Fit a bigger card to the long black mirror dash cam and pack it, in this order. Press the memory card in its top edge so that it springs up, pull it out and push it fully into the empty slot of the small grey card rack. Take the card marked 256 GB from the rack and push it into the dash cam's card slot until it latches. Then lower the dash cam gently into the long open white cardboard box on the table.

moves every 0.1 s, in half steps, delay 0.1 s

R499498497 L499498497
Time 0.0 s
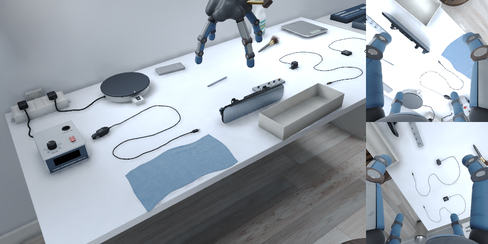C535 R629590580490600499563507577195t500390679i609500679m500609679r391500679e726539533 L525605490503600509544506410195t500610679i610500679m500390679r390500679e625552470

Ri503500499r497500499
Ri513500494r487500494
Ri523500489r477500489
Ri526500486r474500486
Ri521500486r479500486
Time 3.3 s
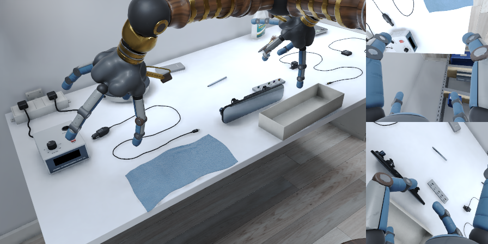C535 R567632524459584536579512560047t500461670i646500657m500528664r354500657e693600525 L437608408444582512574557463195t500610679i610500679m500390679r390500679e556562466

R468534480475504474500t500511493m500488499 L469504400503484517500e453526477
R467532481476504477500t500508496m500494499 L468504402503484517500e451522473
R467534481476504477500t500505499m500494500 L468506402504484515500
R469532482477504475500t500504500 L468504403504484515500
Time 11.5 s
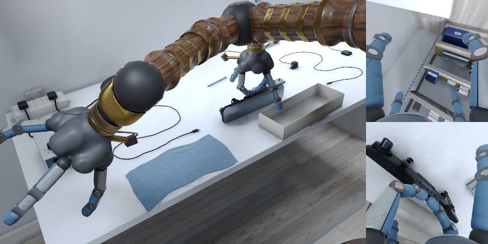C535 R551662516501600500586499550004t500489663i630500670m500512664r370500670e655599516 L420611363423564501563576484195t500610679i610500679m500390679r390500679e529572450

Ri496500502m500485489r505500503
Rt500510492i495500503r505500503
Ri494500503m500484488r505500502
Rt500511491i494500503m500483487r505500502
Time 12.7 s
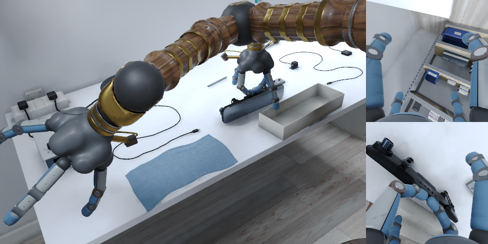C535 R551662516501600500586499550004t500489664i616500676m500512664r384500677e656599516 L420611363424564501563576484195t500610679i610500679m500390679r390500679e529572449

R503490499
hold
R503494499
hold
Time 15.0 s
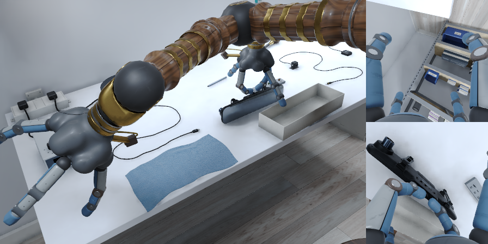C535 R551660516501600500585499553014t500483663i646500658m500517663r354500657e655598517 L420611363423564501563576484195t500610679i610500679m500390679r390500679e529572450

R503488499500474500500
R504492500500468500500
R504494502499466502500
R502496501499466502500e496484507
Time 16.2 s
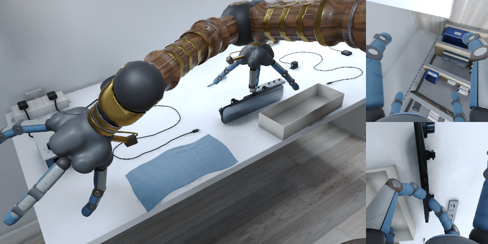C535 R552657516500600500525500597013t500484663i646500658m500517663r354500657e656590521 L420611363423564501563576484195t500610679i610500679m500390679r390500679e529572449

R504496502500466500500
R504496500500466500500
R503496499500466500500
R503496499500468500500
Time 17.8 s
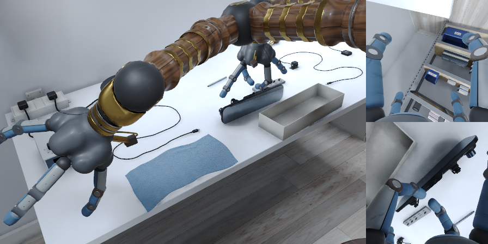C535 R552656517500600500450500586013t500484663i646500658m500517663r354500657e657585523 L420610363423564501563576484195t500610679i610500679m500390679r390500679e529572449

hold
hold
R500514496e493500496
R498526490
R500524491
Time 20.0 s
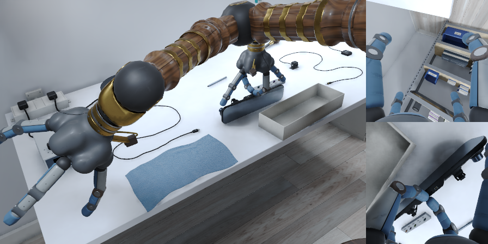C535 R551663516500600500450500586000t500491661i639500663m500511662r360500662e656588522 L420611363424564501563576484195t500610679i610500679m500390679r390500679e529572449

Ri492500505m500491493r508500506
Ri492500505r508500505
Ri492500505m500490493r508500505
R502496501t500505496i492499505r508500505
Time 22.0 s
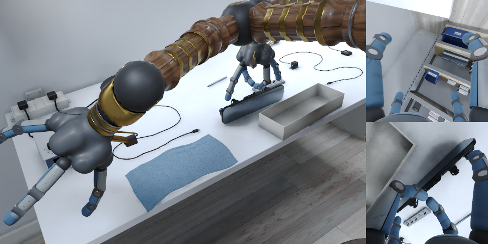C535 R551656516500600500450500586006t500487662i631500669m500513662r370500670e656585523 L420611363423564501563576484195t500610679i610500679m500390679r390500679e529572449

Ri513500490r485500489
Rt500499500i505500495m500502500r493500494
Ri505500496
hold
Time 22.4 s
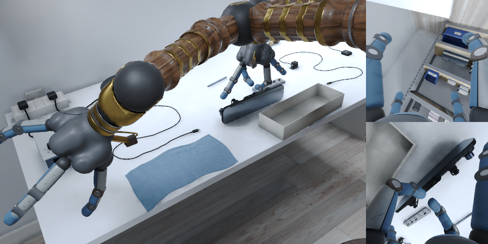C535 R551656516500600500450500586014t500483663i641500662m500517663r355500659e656585523 L420611363423564501563576484195t500610679i610500679m500390679r390500679e529572449

Ri503500497
Ri505500496
R503500499m500499500
R504512497e496500498
R506526496i503500497
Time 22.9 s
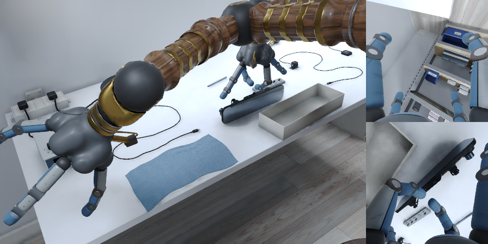C535 R551656515500600500450500586014t500483663i644500659m500517663r354500658e656585523 L420611363423564501563576484195t500610679i610500679m500390679r390500679e529572449

R505524498
R503516499
R503512499i503500497
R503512499
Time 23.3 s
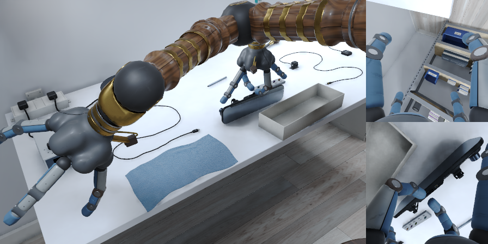C535 R552661515500600500450500586013t500483663i643500660m500516663r354500658e656587522 L420610363423564501563576484195t500610679i610500679m500390679r390500679e529572449

R503508499
hold
hold
Rt500502500i503500497m500498500
R503500499t500505500m500495500
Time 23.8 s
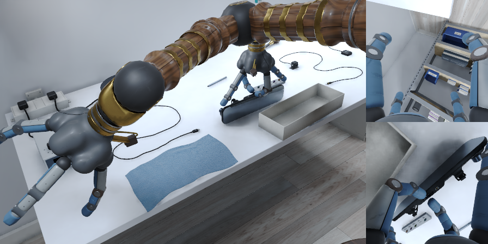C535 R552663515500600500450500586013t500483663i643500660m500516663r354500658e656588522 L420611363423564501563576484195t500610679i610500679m500390679r390500679e529572449

hold
Rt500504501i503500497m500495500
Rt500504500m500500499
Rt500504500
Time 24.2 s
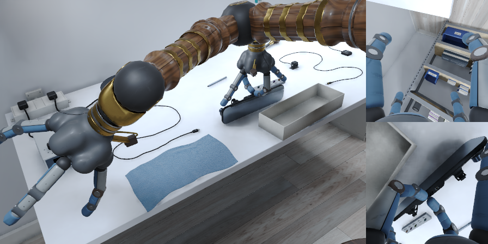C535 R552663515500600500450500586003t500489662i642500661m500512664r354500658e656588522 L420611363423564501563576484195t500610679i610500679m500390679r390500679e529572449

R503500499t500502500m500498499
Rt500501498i503500497m500493496r501500501
Rt500503497i499500501m500488493r505500504
Rt500505495i495500504m500486490r509500507
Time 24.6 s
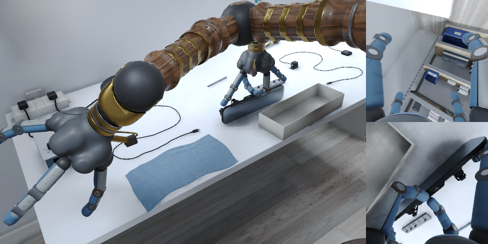C535 R552663515500600500450500586001t500492662i641500662m500512663r355500658e656588522 L420611363423564501563576484195t500610679i610500679m500390679r390500679e529572449

R503496499i493500506m500488491r508500507
R503492499t500506495i492500506r508500506
R503486499i493500505m500488491r508500506
R503482499i495500504r508500506
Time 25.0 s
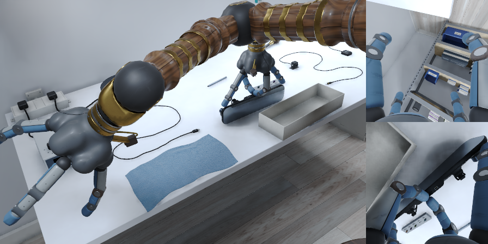C535 R552662515500600500450500586000t500491662i633500668m500511663r365500667e656588522 L420611363424564501563576484195t500610679i610500679m500390679r390500679e529572449

R503480499t500505496i498500501m500493495r508500505
R503478499
R503476499t500506496r502500501
R503476499i496500502r504500502
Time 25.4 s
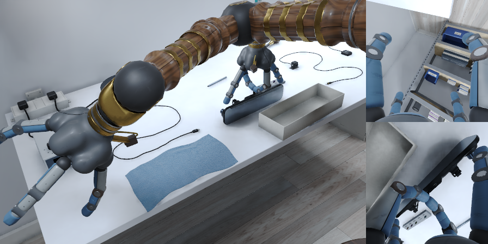C535 R552658515500600500450500586000t500493661i629500671m500507661r374500673e656586522 L420610363423564501563576484195t500610679i610500679m500390679r390500679e529572449

R503484499i495500503r505500502
Ri494500503m500492495r504500502
Ri495500503r504500502
Rt500506495i496500502r505500502
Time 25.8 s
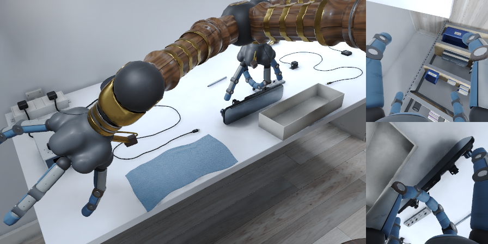C535 R552656515500600500450500586000t500493661i624500674m500507661r378500674e656585523 L420611363423564501563576484195t500610679i610500679m500390679r390500679e529572449

Ri503500498r497500498
Ri503500498r497500498
Rr497500498
Ri503500498r497500498
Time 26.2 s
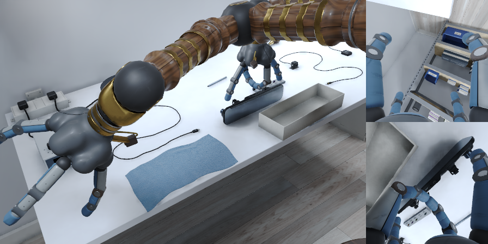C535 R552656515500600500450500586000t500493661i625500673m500507661r378500674e656585523 L420611363423564501563576484195t500610679i610500679m500390679r390500679e529572449

hold
Ri503500498r497500498
Ri503500498r497500498
Ri503500498r497500497
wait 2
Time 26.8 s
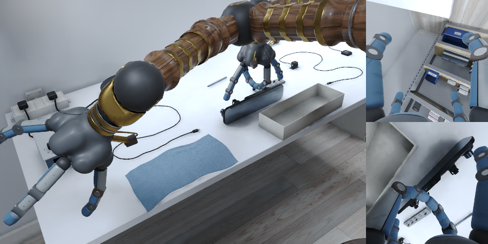C535 R552656515500600500450500586000t500493661i629500670m500507661r374500671e656585523 L420611363423564501563576484195t500610679i610500679m500390679r390500679e529572449

R513494520502500501500e508492506
R523490543504502502500e522488513
R532488561504504504500e534490517
R536488567506506505500e540492518
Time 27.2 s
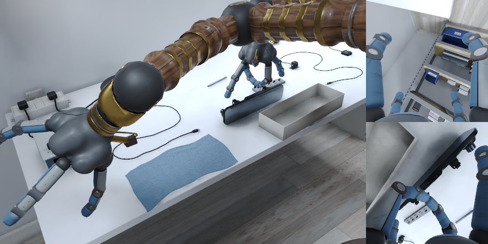C535 R555655521499600502450498587000t500493661i630500670m500507661r373500669e662583525 L420611363423564501563576484195t500610679i610500679m500390679r390500679e529572449

R539492571507504504500
R539500571505504503500
R537510570
R537518570502502501500
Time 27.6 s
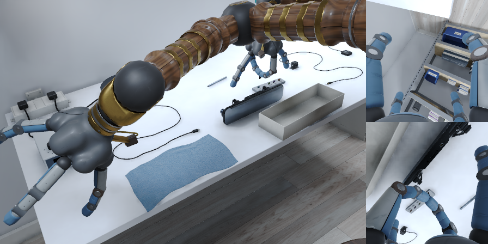C535 R563654537497600506454493588000t500493661i630500670m500507661r373500669e671583528 L420610363423564501563576484195t500610679i610500679m500390679r390500679e529572449

R535526569e522502504
R534532566
R530540557498500499500
R526548546496500498500
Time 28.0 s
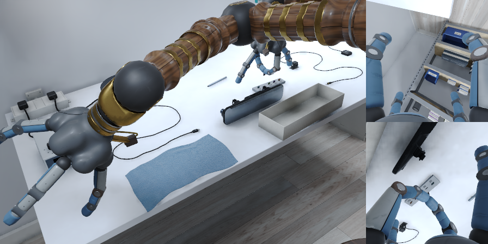C535 R570661552497600506454493589000t500493661i630500670m500507661r373500669e675585529 L420610363423564501563576484195t500610679i610500679m500390679r390500679e529572449

R515544528496500498500
R507536508
R503520499501500498500
hold
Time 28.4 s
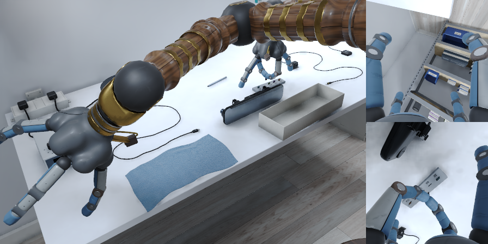C535 R572670557498600503454497589000t500493661i630500670m500507661r373500669e674589527 L420611363424564501563576484195t500610679i610500679m500390679r390500679e529572449

R501498498500500500500
hold
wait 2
R504498497
R500500496
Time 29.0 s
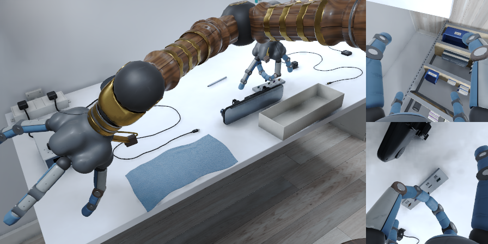C535 R572670557499600503454497589000t500493661i630500670m500507661r373500669e674589527 L420611363423564501563576484195t500610679i610500679m500390679r390500679e529572449

R493506492e481498497
R488510492
R492508494
R499508497
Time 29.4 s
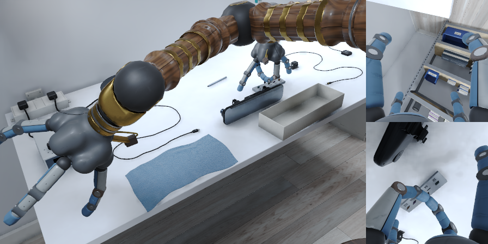C535 R570672556499600503454497589000t500493661i630500670m500507661r373500669e672589527 L420611363423564501563576484195t500610679i610500679m500390679r390500679e529572449

R503508499
R504506500
hold
hold
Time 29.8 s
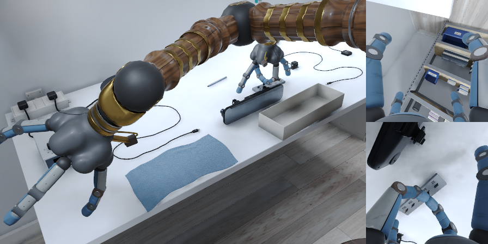C535 R570674556499600503454497589000t500493661i630500670m500507661r373500669e672590526 L420610363423564501563576484195t500610679i610500679m500390679r390500679e529572449

hold
R501498498
hold
R501498498
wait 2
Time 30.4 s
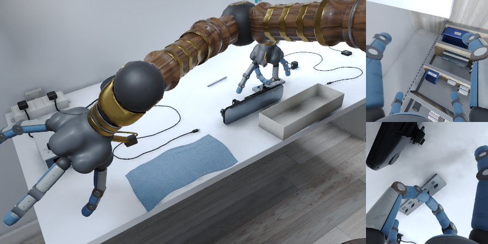C535 R570674556499600503454497589000t500493661i630500670m500507661r373500669e671590526 L420611363423564501563576484195t500610679i610500679m500390679r390500679e529572449

hold
hold
R504498500
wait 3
R503500499
hold
R503502499
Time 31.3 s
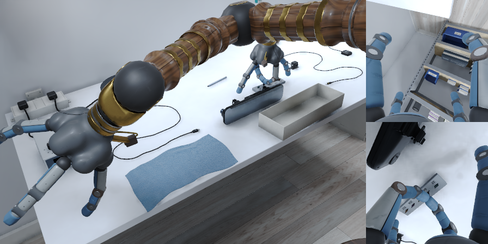C535 R570674556499600503454497589000t500493661i630500670m500507661r373500669e672590526 L420611363423564501563576484195t500610679i610500679m500390679r390500679e529572449

hold
R503502499
hold
R503500499
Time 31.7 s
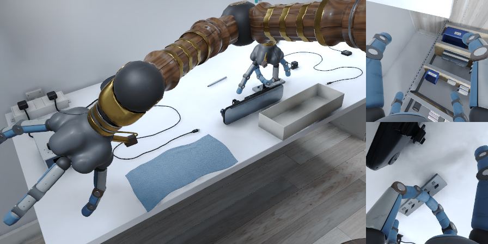C535 R570675556499600503454497589000t500493661i630500670m500507661r373500669e671590526 L420611363423564501563576484195t500610679i610500679m500390679r390500679e529572449

R503500499
hold
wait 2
R501500498
hold
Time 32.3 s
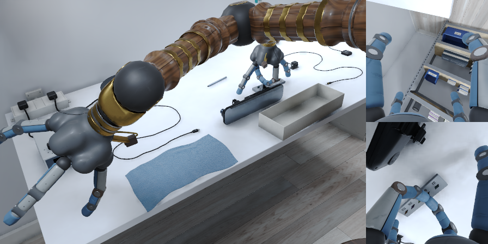C535 R570675556499600503454497589000t500493661i630500670m500507661r373500669e671590526 L420611363423564501563576484195t500610679i610500679m500390679r390500679e529572449

R503502499
R503502499
R503502499
hold
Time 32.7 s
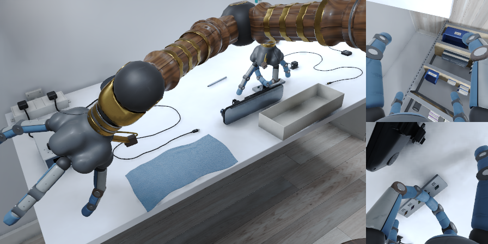C535 R570676556499600503454497589000t500493661i630500670m500507661r373500669e671591526 L420611363423564501563576484195t500610679i610500679m500390679r390500679e529572449

R501500498
hold
hold
hold
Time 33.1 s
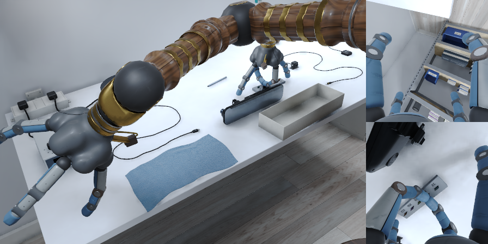C535 R570676556499600503454497589000t500493661i630500670m500507661r373500669e671591526 L420611363423564501563576484195t500610679i610500679m500390679r390500679e529572449

R504500500
hold
R503502499
hold
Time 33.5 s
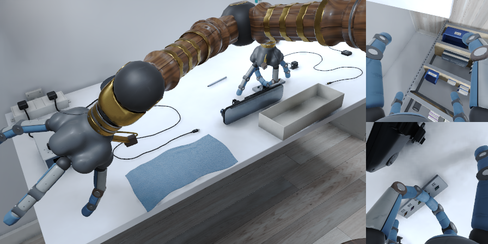C535 R570676556499600503454497589000t500493661i630500670m500507662r373500669e671591526 L420610363423564501563576484195t500610679i610500679m500390679r390500679e529572449

R503502499i503500498m500495497r493500495
hold
Rr493500495
Ri503500498r493500495
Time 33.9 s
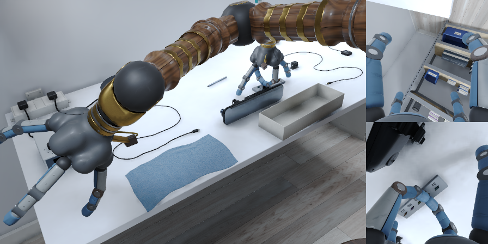C535 R570676556499600503454497589000t500493661i632500668m500507662r367500665e671591526 L420611363423564501563576484195t500610679i610500679m500390679r390500679e529572449

Ri503500498r494500496
Rr495500497
Rt500504496m500496497r498500499
Rt500501499i499500500m500500499r501500501
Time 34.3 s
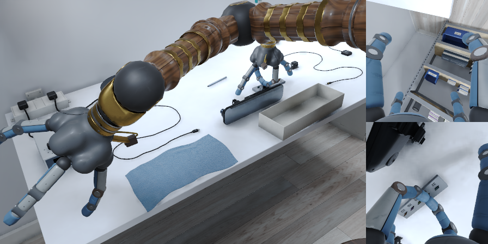C535 R570676556499600503454497589000t500493661i635500666m500507662r360500661e671591526 L420611363423564501563576484195t500610679i610500679m500390679r390500679e529572449

R503500499t500498500i499500501m500502500r503500502
Rt500497500m500503500
R504496500t500495501m500504501
R512480504t500492501i504500497m500507501r497500499
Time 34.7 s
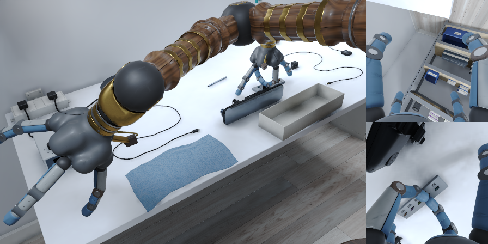C535 R570677556499600503454497589000t500490661i634500667m500510661r363500663e671591526 L420611363424564501563576484195t500610679i610500679m500390679r390500679e529572449

R522466509i508500494m500506501r497500499
R544468520t500496501i509500493e536486513
R561480526i507500494m500502501r496500498e547490514
R556488526i505500496r496500497e542494510
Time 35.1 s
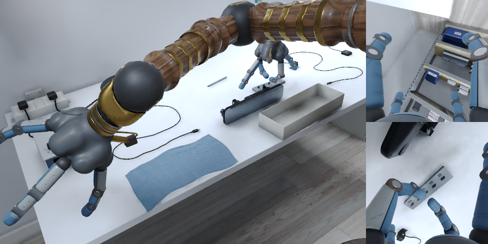C535 R578671560498600503454496589012t500484662i643500660m500516662r358500661e680588529 L420610363423564501563576484195t500610679i610500679m500390679r390500679e529572449

R540492518r496500497
R521494508
Rt500501500m500499500r496500496
Rr497500497
